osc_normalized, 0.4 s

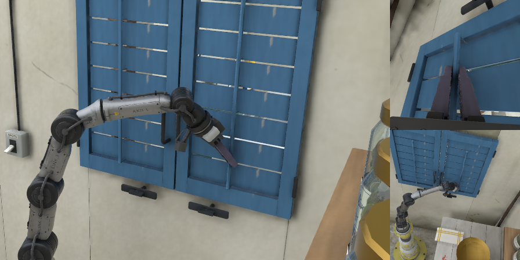R 295 -433 1274, 50 -42 -76, 64 77 0, 11. Camera -822 -820 1740, 87 39 -31, 42 -90 5

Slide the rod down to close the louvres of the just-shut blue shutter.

[0.000, 0.000, -0.002, -0.005, -0.002, 0.000, 0.20]
